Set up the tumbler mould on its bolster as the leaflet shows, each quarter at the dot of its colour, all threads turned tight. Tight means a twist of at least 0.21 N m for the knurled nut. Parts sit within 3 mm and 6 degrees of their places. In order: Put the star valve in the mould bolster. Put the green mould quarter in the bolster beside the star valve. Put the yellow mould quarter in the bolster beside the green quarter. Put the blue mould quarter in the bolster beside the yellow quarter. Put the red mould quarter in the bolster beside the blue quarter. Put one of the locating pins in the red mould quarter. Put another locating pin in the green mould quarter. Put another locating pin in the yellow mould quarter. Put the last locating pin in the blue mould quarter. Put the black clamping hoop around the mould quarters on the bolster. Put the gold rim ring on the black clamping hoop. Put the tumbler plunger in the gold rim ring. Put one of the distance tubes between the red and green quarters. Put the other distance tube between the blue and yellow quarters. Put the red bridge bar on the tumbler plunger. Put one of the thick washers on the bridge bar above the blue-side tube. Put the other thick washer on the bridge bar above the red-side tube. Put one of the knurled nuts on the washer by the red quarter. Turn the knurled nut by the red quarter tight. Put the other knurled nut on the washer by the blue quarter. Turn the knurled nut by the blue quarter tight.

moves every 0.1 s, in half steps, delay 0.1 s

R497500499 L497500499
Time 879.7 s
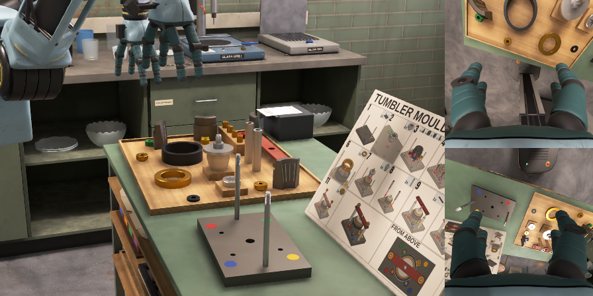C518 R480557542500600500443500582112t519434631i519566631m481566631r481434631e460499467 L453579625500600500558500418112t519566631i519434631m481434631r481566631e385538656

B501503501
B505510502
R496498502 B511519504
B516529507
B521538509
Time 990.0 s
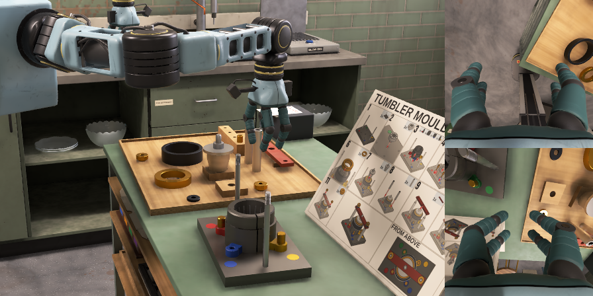C518 R526600570499600501452499588032t519476631i519524632m481524631r481477631e474548514 L437579690500600500567500426112t519566631i519434631m481434631r481566631e365538713

R473490677502414499500e574540620
R473490677502414499500e567532632
R470490676501412497500e558530645
R470490676501412497500e546524653
R470490676501412497500e533516659
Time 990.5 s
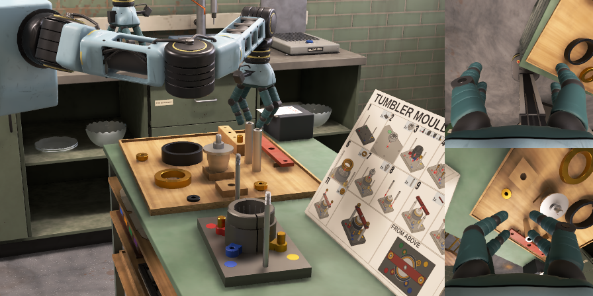C518 R522599605499600500411499546032t519476631i519524632m481524631r481476631e489556537 L437579691500600500567500426112t519566631i519434631m481434631r481566631e365538713

R470492676501414497500e520506663
R470496676501414497500
R470506671501416497500
R473534654504424498500
R479566629504436498500
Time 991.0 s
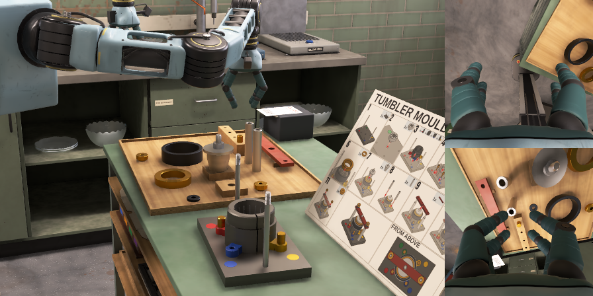C518 R517598639499600499401499489032t519476631i519524632m481524631r481476631e493558568 L437579691500600500567500426112t519566631i519434631m481434631r481566631e365538714

R486592586504456498500
R492600548501474497500
R496590520501488497500
R500572504
R499546498
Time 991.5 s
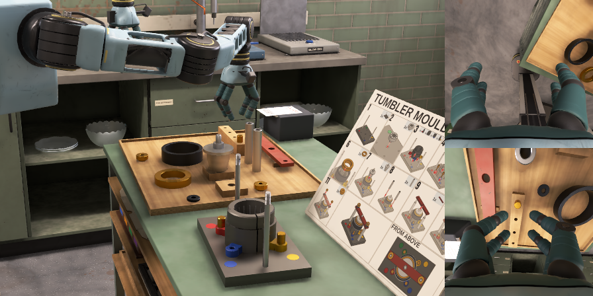C518 R514611657499600499408499460032t519476631i519524632m481524631r481476631e488562585 L437579691500600500567500426112t519566631i519434631m481434631r481566631e365538714

hold
hold
hold
hold
hold
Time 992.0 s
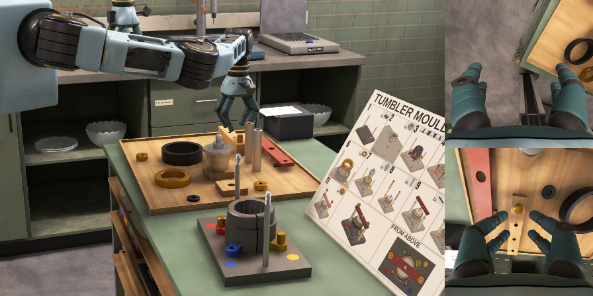C518 R514619657500600500409500459032t519476631i519524632m481524631r481476631e488564585 L437579691500600500567500426112t519566631i519434631m481434631r481566631e365538714

hold
hold
R498498496
hold
hold
R498500496
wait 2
R497512499
R498526501
R498538501
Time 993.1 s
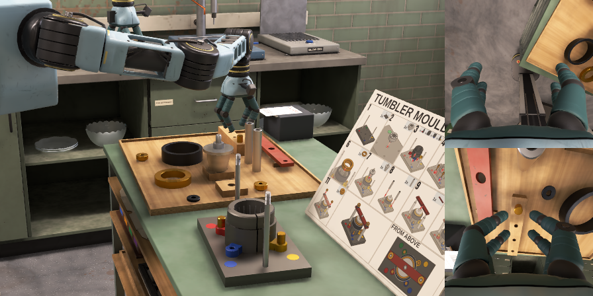C518 R514619657500600500409500459032t519476631i519524632m481524631r481476631e488564585 L437579691500600500567500426112t519566631i519434631m481434631r481566631e365538714

R497540499
R497532499
R498520496
R499510498
hold
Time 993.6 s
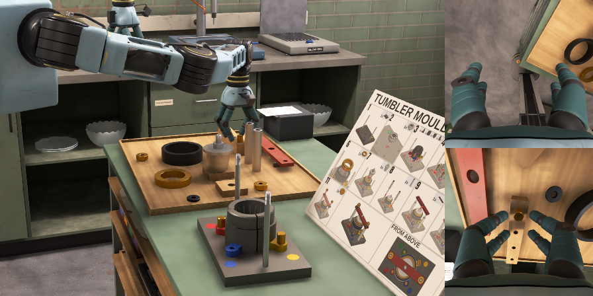C518 R514626657500600500409500459032t519476631i519524632m481524631r481476631e487567586 L437579691500600500567500426112t519566631i519434631m481434631r481566631e365538714

hold
hold
hold
Rt500512500i500487499m500488500r500512500
hold
Rt500509500i500491500m500491500r500509500
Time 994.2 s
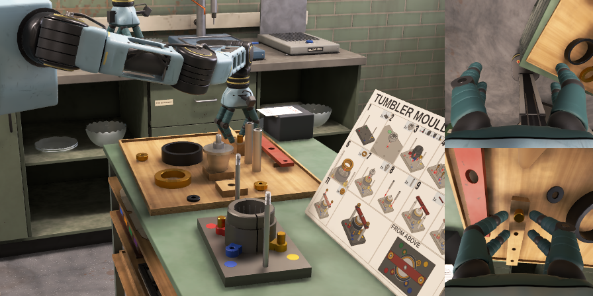C518 R515627658500600500409500459029t519478631i519523632m481522631r481478631e487567586 L437579691500600500567500426112t519566631i519434631m481434631r481566631e365538714

Rt500502498i500494498m500495498r500507497
Rt500502498i500494497m500496497r500508496
hold
Rt500507498i500491497m500493498r500509497
Rt500508498i500490497m500494498r500508498
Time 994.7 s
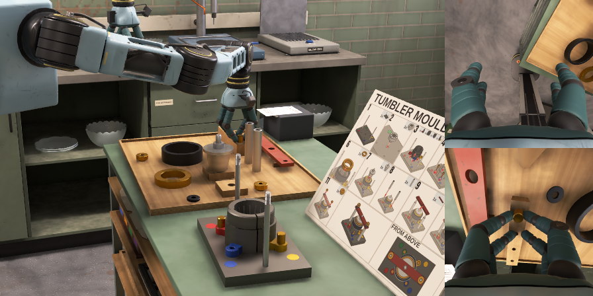C518 R514627657500600500409500459013t519485630i519514630m481511629r481488629e487567586 L437579691500600500567500426112t519566631i519434631m481434631r481566631e365538714

R497494499i500489496m500493498r500507498
R497472499t500508497i500487495m500495498r500506498
R497444495t500509497i500485495m500494498r500506498
R493408477502492499500t500510496i500484493m500493497r500507497
R488386451500482500500t500511496i500483493m500491496r500508496
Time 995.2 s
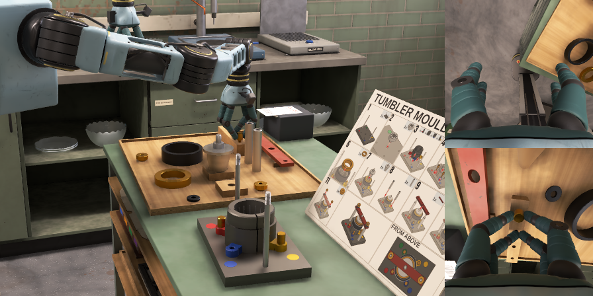C518 R514624658500600500409500459011t519487630i519514631m481507628r481494628e487566585 L437579691500600500567500426112t519566631i519434631m481434631r481566631e365538714

R480386410500466500500i500482492m500490496r500509496
R472398376501452502500t500512495i500481491m500489495r500511495
R466420348499440503500t500513494i500479490m500489494r500512494
R464434336498434501500t500514494i500478489m500488493r500513493
R463448327496430502500i500477489m500487493r500514493
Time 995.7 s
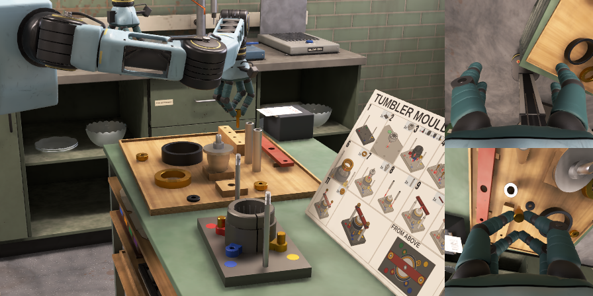C518 R511604641501600501420501440010t519487630i519513631m481506628r481494628e493560566 L437579691500600500567500426112t519566631i519434631m481434631r481566631e365538714

R462456326496430502500t500515494i500476488m500486492r500515492
R462460326496428502500t500516493i500475487m500485491r500516491
R465462324496428502500
R469462322496428502500
R473464322496428502500
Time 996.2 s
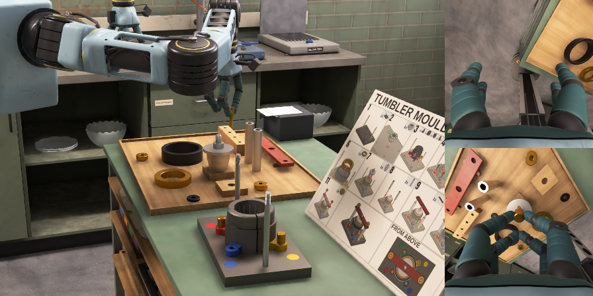C518 R505595608501600501456501410010t519488630i519513631m481505628r481495628e488554534 L437579691500600500567500426112t519566631i519434631m481434631r481566631e365538714

R478462322498428501500
R482462322498428501500e372450375
R489462322498428501500e363458392
R494462324499428503500e363470412
R500462323499428503500e371480433
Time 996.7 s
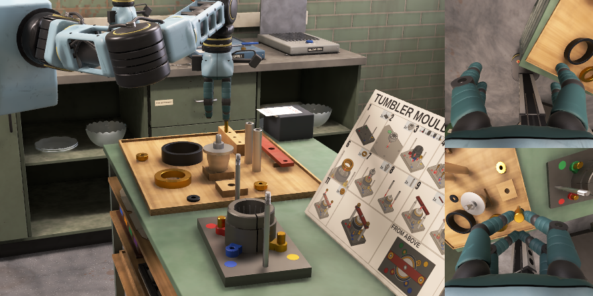C518 R501588573501600501503501400010t519488630i519513631m481505628r481495628e465544506 L437579690500600500567500426112t519566631i519434631m481434631r481566631e365538713

R505464323498428501500e378488447
R508468321498428501500
R510476320498430501500e404484475
R513494321497430499500e417482484
R513518326497432499500e430490489
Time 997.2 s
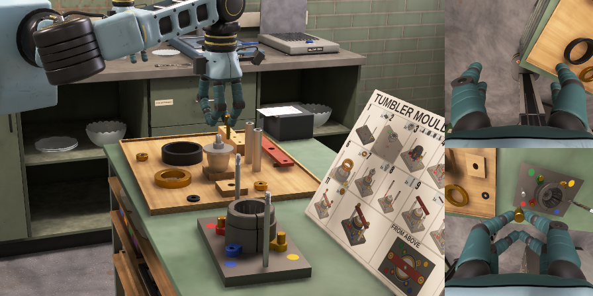C518 R503582539499600501549501413010t519488630i519513631m481505628r481495628e441541495 L437579690500600500567500426112t519566631i519434631m481434631r481566631e365538713

R512554339497436499500
R510590358497444499500
R509622387497456499500
R505638418497468499500e489522496
R499636447497478499500e501526497
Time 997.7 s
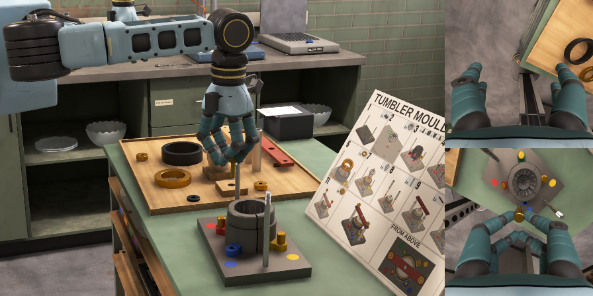C518 R506593509499600501579501439010t519488630i519513631m481505628r481495628e431541493 L437579690500600500567500426112t519566631i519434631m481434631r481566631e365538713

R499622470
R497598484
R497572493499496498500
R496544495
hold
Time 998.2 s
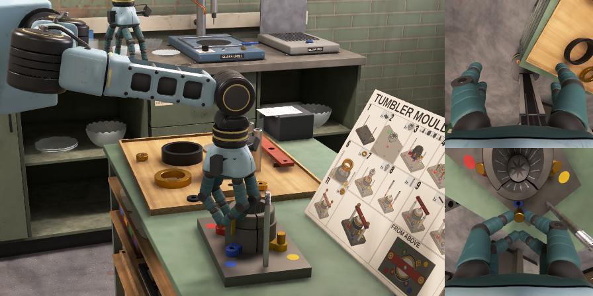C518 R506616503499600500585501447010t519488630i519513631m481505628r481495628e432545493 L437579690500600500567500426112t519566631i519434631m481434631r481566631e365538714

R497506499499500498500
hold
hold
hold
hold
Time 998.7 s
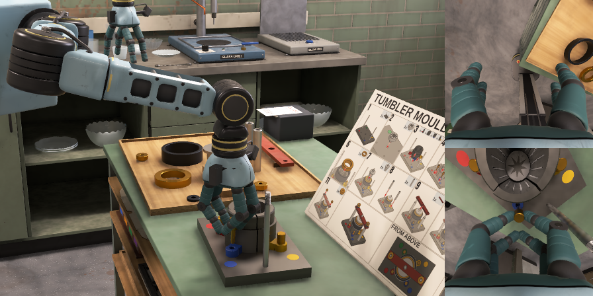C518 R506619502500600500585500448010t519488630i519513631m481505628r481495628e432545493 L437579690500600500567500426112t519566631i519434631m481434631r481566631e365538714

hold
R496498502
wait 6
R496500502
R495504503500500496500
R495508503
R495512503
R496512500
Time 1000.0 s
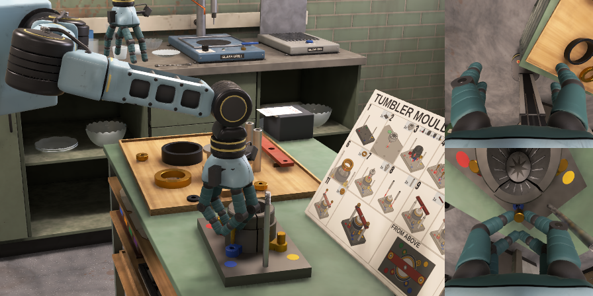C518 R506619503501600500585499447010t519488630i519513631m481505628r481495628e432545493 L437579690500600500567500426112t519566631i519434631m481434631r481566631e365538713

R496514502
R498514501
R498514501
R498514501
R497514499499500498500
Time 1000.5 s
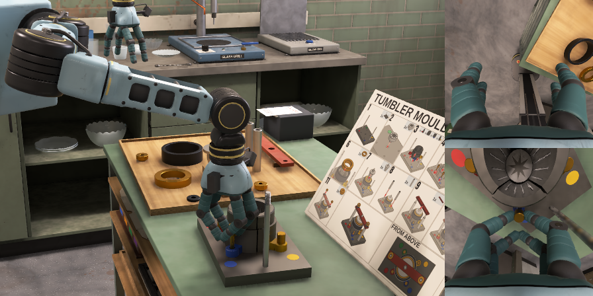C518 R506622503501600500585499447010t519488630i519513631m481505628r481495628e432546493 L437579690500600500567500426112t519566631i519434631m481434631r481566631e365538713

R498514501e504510500
R498514501
R498514501
R498514501
R498514501
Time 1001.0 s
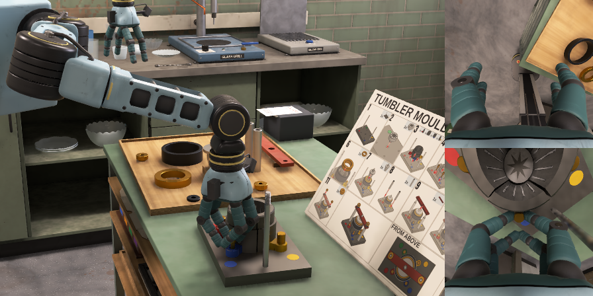C518 R506625503502600499585498447010t519488630i519513631m481505628r481495628e433547493 L437579690500600500567500426112t519566631i519434631m481434631r481566631e365538713

R498512501
R498510501
R498508501
R498506501
hold
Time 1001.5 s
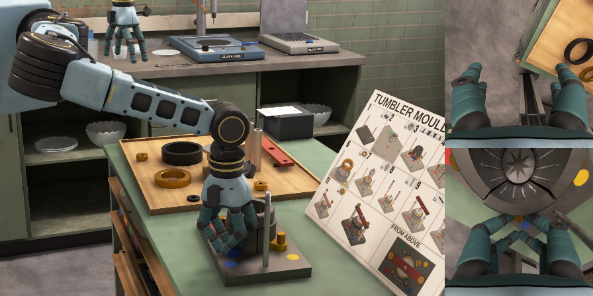C518 R506628503502600499585498447010t519488630i519513631m481505628r481495628e433547493 L437579690500600500567500426112t519566631i519434631m481434631r481566631e365538713

hold
hold
Rt500511495i500480491m500488494r500512494
R498496501t500504498i500493497m500496498r500504498
R496478500t500499500i500501500m500501500r500499500
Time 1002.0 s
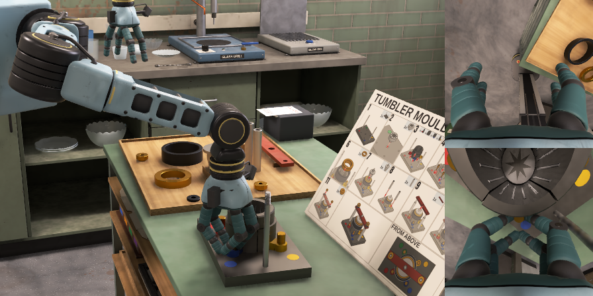C518 R506629503502600499585498448010t519487630i519513631m481505628r481495628e434547493 L437579690500600500567500426112t519566631i519434631m481434631r481566631e365538713

R496458500t500497500i500503500m500503500r500497500
R496446500t500495500i500505500m500505500r500495500
R496446500t500494500i500506499m500509501r500491501e488496499
R497462499i500504500m500510502r500490502e496498500
Rm500508502r500492502e500502500
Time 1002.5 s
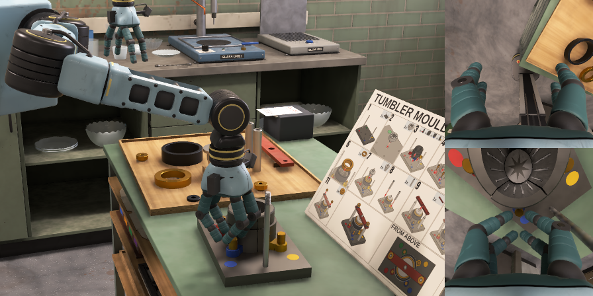C518 R506622503502600499585498448020t519482630i519518631m481510628r481489628e432546493 L437579691500600500567500426112t519566631i519434631m481434631r481566631e365538713

R498492501t500500501m500506502r500494502
hold
hold
hold
R495472504t500494500i500505500m500506500r500494500
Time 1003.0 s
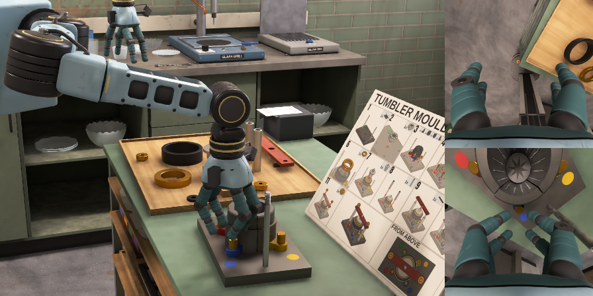C518 R506619503502600499585498448024t519480631i519520631m481519631r481481631e431546493 L437579690500600500567500426112t519566631i519434631m481434631r481566631e365538713

R494446512t500482500i500517500m500518500r500482500
R490412536t500471500i500528500m500529500r500471500
R485392562t500464499i500537500m500537500r500463500e489484501
R478390599t500470500i500533500m500533500r500467500e498488501
R471400626501500502500t500481499e512492501
